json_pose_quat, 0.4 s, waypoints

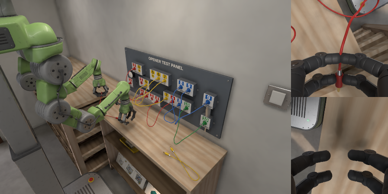R 433 -112 72, 0 0 -100, 96 27 0, 25, tips 18 -20 131, 18 20 131, -18 21 131, -18 -20 131. L 433 219 135, 0 0 -100, -87 49 0, 0, tips 19 6 130, 18 -4 130, -18 -11 129, -18 11 129. Base. Camera -50 -914 805, 54 67 -51, 76 -65 -6
{"right": {"position": [0.433, -0.112, 0.072], "rotation": [0.001, -0.605, -0.796, 0.002], "gripper": 0.025, "thumb": [0.018, -0.020, 0.131], "index": [0.018, 0.020, 0.131], "middle": [-0.018, 0.021, 0.131], "ring": [-0.018, -0.020, 0.131]}, "left": {"position": [0.433, 0.219, 0.135], "rotation": [0.000, 0.503, -0.864, -0.002], "gripper": 0.000, "thumb": [0.019, 0.006, 0.130], "index": [0.018, -0.004, 0.130], "middle": [-0.018, -0.011, 0.129], "ring": [-0.018, 0.011, 0.129]}, "base": [0.000, 0.000, 0.000]}

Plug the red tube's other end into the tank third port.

{"right": {"position": [0.425, 0.046, 0.055], "rotation": [0.001, -0.535, -0.845, 0.001]}, "left": {"thumb": [0.019, -0.003, 0.123], "index": [0.018, 0.011, 0.119], "middle": [-0.018, 0.003, 0.121], "ring": [-0.018, -0.003, 0.121]}}
